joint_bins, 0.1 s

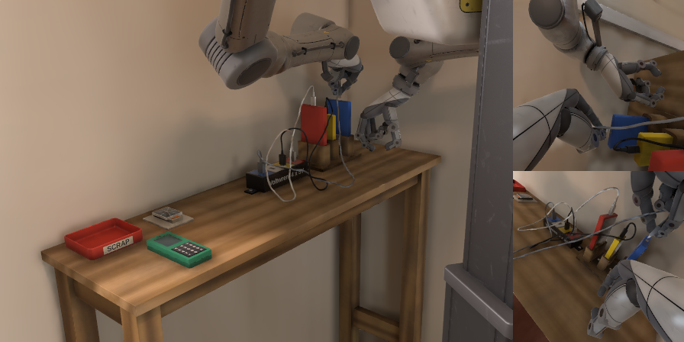R joints 48 26 -51 60 74 -55 -19, 708 -140 39, -24 1 -97, 63 76 -14, 12, tips 16 31 122, 18 71 124, 7 47 80, -11 43 71. L joints 50 12 -52 67 32 -33 -32, 805 -66 170, 65 2 -76, -17 98 -12, 0, tips 18 -47 132, 17 -63 135, 7 -48 68, -11 -46 60. Torso joints 834. Base. Camera -574 415 449, 93 -18 -31, -21 -98 -4

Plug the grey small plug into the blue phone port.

128 128 128 128 128 128 128 31 128 128 128 128 128 128 128 128 128 128 128 128 122 124 132 127 109 131 132 0 128 128 128 128 128 128 128 128 128 128 128 128 128 128 128 128
